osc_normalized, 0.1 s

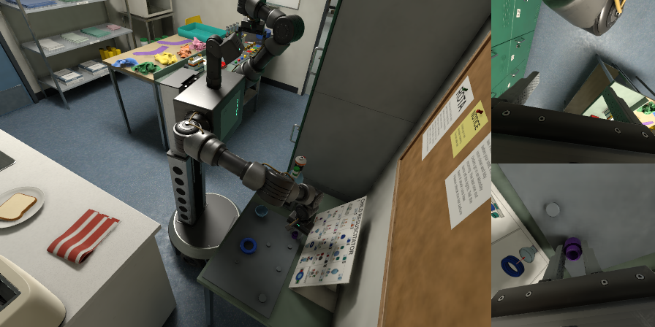R 581 -205 771, 0 0 -100, -94 34 0, 28. L 75 380 1361, -6 14 -99, -99 -12 4, 110. Base. Camera 484 -893 1807, -19 69 -69, 93 35 9

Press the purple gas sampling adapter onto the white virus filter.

[0.004, 0.004, 0.012, 0.000, 0.000, 0.000, 1.00, 0.000, 0.000, 0.000, 0.000, 0.000, 0.000, -1.00, 0.000, 0.000, 0.000]
